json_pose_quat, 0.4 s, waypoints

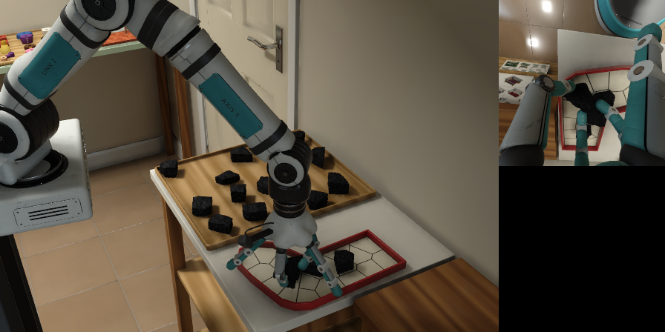R 519 -278 74, 0 0 -100, 62 79 0, 48, tips 0 -31 146, 109 -35 133, 19 27 147, -19 26 146, -106 -35 135. Base. Camera 217 -1089 849, 23 82 -52, 96 -29 -3
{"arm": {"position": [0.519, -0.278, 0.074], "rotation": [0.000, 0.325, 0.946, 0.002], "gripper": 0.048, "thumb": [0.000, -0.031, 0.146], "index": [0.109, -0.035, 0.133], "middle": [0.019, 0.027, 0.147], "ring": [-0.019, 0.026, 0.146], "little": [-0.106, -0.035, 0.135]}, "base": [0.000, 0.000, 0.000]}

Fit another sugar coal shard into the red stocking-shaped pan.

{"arm": {"position": [0.519, -0.277, 0.054], "rotation": [0.001, 0.325, 0.946, 0.002], "gripper": 0.033, "thumb": [0.000, -0.029, 0.146], "index": [0.110, -0.035, 0.132], "middle": [0.018, 0.025, 0.145], "ring": [-0.018, 0.026, 0.146]}}
